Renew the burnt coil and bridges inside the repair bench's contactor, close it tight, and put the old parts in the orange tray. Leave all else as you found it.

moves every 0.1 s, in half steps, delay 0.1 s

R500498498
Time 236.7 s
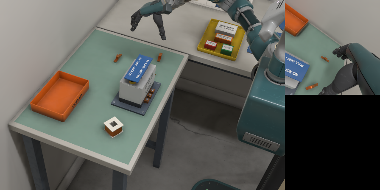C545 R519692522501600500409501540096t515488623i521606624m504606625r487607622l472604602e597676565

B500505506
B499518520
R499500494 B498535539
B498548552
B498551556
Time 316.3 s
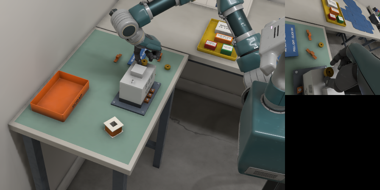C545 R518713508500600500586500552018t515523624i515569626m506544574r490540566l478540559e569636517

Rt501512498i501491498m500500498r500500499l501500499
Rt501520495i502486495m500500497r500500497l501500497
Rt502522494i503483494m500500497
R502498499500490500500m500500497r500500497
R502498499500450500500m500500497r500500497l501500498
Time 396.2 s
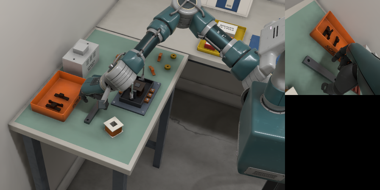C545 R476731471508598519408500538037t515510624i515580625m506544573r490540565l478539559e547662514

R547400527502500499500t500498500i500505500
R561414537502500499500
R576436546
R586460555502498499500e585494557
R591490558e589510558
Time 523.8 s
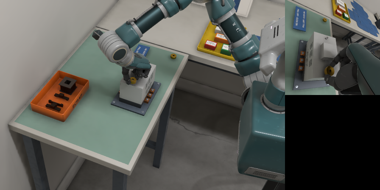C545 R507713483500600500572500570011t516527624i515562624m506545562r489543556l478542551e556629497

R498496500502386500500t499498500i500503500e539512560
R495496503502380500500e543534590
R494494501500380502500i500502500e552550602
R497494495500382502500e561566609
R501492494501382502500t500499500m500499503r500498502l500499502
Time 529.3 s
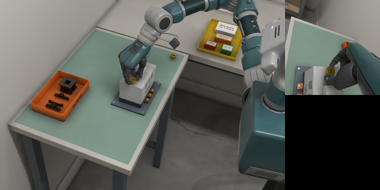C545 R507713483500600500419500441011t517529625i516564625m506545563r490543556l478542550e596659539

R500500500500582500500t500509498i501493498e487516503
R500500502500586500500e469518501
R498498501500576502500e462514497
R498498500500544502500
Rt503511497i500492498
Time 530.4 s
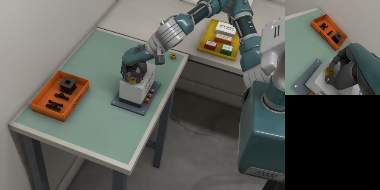C545 R506713483500600499401500515012t513527625i516564625m506545563r490543556l478542550e590660539

Rt500498500i500502500
Rt500498500i500503500
Rt501498500i500502500
Rt501498500m500499502r500499502l500499501
Ri499501500m500498506r500499504l500499503
Rt501500500i499502501m500498507r500498507l501498506
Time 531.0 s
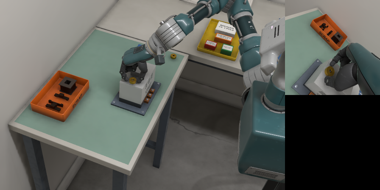C545 R506713483500600499401500515017t514524625i516567625m506545564r490542557l478541551e590660539

Rm500499507l501499504
R501500496500498500500i500501500m500499504r500500503
R503500497500484500500m500500502r500500502l500500502
R503502497502450500500m500500502r500500502
R502502499502424500500
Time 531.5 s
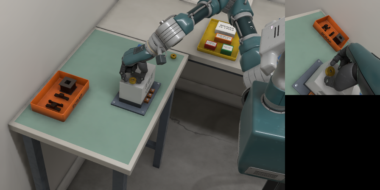C545 R507713482500600500400500506016t515524625i515569625m507543572r490541563l478540557e590661539

R502500499500440500500m500501502r500500502l500500502
R500498498500474502500
R501498496500494502500
Rl501499501
hold
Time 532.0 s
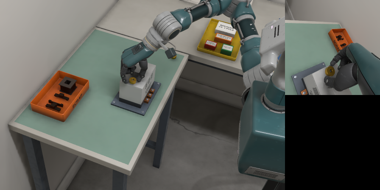C545 R507713483500600500404499472017t515524625i515569625m507543574r490541566l478540559e595666542

hold
R500500498
hold
R502502499500500498500
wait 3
Rt500505500i500496500
Ri500491500
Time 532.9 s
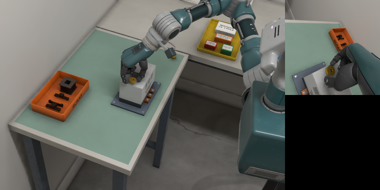C545 R507714483501600500404500472016t515525625i515569625m507543574r490541566l479539560e595666542

Rt500506500i500490500
Rt500506500i500499500
Rt501512497i502490497m500500499l500500499
Rt503525491i504478491m500500497r500500497l500500498
Rt504535484i506467484l501500497
Ri506467484m500500497r500500497
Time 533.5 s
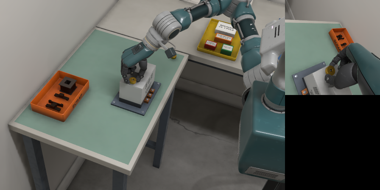C545 R507714483501600500404500472009t515530625i516564625m507544573r490541565l479539559e595666542

R500500498500508502500t504535484i506467484m500500497r500500497l501501497
R499498498500530502500m500500497
R498498500500550500500i506467484m500500497r499500497l500500498
R498498500502558500500m500500497r499500497l500500498e478472489
R498498500502558500500
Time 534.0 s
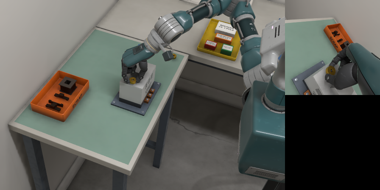C545 R507714482500600499400500491008t515530624i516563625m507544568r490540560l479540555e593665541

R500498500500558502500m500500497r500501497l500501498
R500498500500558502500
R500498502500558500500e461462475
R500498502500558500500t507535484m500501498r500501499l500501499
R500498502502560500500
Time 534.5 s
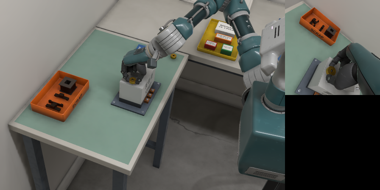C545 R507714482500600499409500541008t512530624i516562625m507544564r490541557l479540552e584656536

R501498502502560500500
R501498502500560498500t510535484r500501499
R502498500500558500500e455474463
R502498500500558500500
R502498500500558500500t513536484i505470485
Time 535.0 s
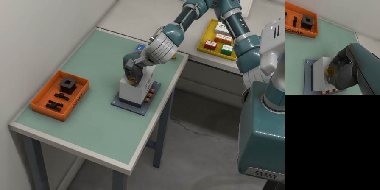C545 R506714483500600499442500581008t510530624i516561625m507545563r490542556l478541551e571649527

R502498499500558498500
R504498499500554498500e466488470
R502500499500484500500
Rt516536484
R502498499500480502500
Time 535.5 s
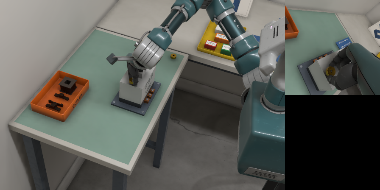C545 R506714483500600500471500596008t508530624i517561625m507545563r490542556l478541551e565646522

hold
hold
Rt508523492i502481493
Rt501504499i500497499
Rt500499500i500501500
Rt501499500i501501500
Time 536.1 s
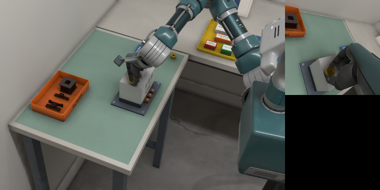C545 R507714483499600499463500593010t511528624i515562625m507545563r490542556l478541551e566647523

Rt502499500i501501500
Rt502498500i501502500
Rt502493500i500508500m500499503r500499502l500499501
Rt502492500i499510500m500499506r500499504l501497503
Rt502495500i499506500r500497505l501498505
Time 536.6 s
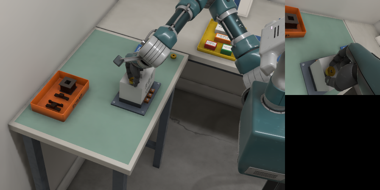C545 R506714483499600499463500593016t513524625i517566625m507544563r490542556l478541551e566647523

Rt501499500i499502500m499500506r500499506
R502490499t501501500m499500506l500500502
R502468499r500501503l500500502
R505450503500494500500r500500502
R513448515500478500500t500501500m500500501r500500502l500500502
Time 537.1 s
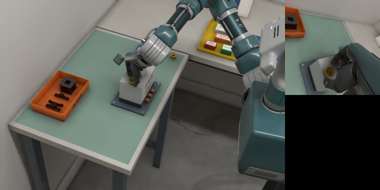C545 R506711483499600500463500593023t515520624i515573625m506543573r490540564l479539557e567646523

R527462535500458500500l500500502
R543484563502438500500e621556579
R553502582502426500500e654594589
R557514589500420500500e665628575
R556522587500420500500
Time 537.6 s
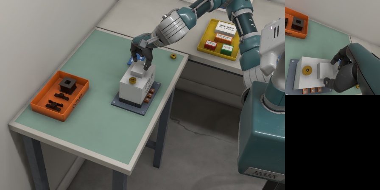C545 R514704496500600499428500570022t515521624i515573625m506543574r490540566l478539559e592656538

R554530584502422500500
R555532582502422500500
R553534582502422500500
R553538582502422500500
R553542582502420500500e550572479
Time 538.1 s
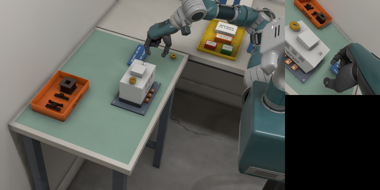C545 R529711518500600498400500505022t515521624i515573625m506543574r490540566l478539559e627691542

R555544582502420500500
R551546582502418500500
R551550580504418501500
R547552572504422501500
R541552563502430500500
